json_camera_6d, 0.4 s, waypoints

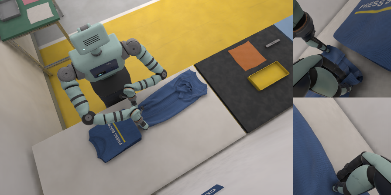R -9 228 1195, 2 36 93, 67 69 -28, 1, tips 11 28 105, 18 41 105, 4 42 107. L -95 94 1249, 0 37 93, -44 -83 33, 2, tips 13 -32 104, 17 -46 105, 2 -46 104. Base. Camera 2051, -3 -36 -93
{"right": {"position": [-0.009, 0.228, 1.195], "rotation": [0.741, -0.633, 0.226, 0.671, 0.686, -0.281], "gripper": 0.001, "thumb": [0.011, 0.028, 0.105], "index": [0.018, 0.041, 0.105], "middle": [0.004, 0.042, 0.107]}, "left": {"position": [-0.095, 0.094, 1.249], "rotation": [-0.897, 0.412, -0.160, -0.442, -0.833, 0.333], "gripper": 0.002, "thumb": [0.013, -0.032, 0.104], "index": [0.017, -0.046, 0.105], "middle": [0.002, -0.046, 0.104]}, "base": [0.000, 0.000, 0.000]}

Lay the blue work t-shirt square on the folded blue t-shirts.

{"right": {"position": [-0.017, 0.219, 1.164], "rotation": [0.742, -0.632, 0.225, 0.670, 0.688, -0.279], "gripper": 0.000, "thumb": [0.017, 0.061, 0.089], "index": [0.015, 0.021, 0.094], "middle": [0.004, 0.027, 0.098]}, "left": {"position": [-0.102, 0.085, 1.218], "rotation": [-0.897, 0.400, -0.188, -0.442, -0.835, 0.328], "gripper": 0.000, "thumb": [0.017, -0.061, 0.089], "index": [0.016, -0.028, 0.096], "middle": [0.004, -0.037, 0.100]}, "base": [0.000, 0.000, 0.000]}
